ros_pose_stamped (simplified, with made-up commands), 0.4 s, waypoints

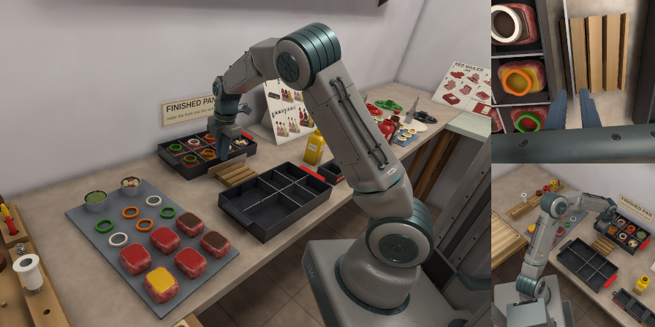R 367 -458 83, 0 0 -100, -59 80 0, 16. Base. Camera 473 369 578, -19 -83 -53, -98 15 12
pose: {position: {x: 0.3665, y: -0.4585, z: 0.0831}, orientation: {x: -0.313, y: 0.950, z: 0.001, w: 0.002}}
gripper: {position: 0.0162}
base: {forward: 0.0000, left: 0.0000, turn_left: 0.000}

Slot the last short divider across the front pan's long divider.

pose: {position: {x: 0.3671, y: -0.4571, z: 0.0454}, orientation: {x: -0.314, y: 0.950, z: -0.001, w: 0.001}}
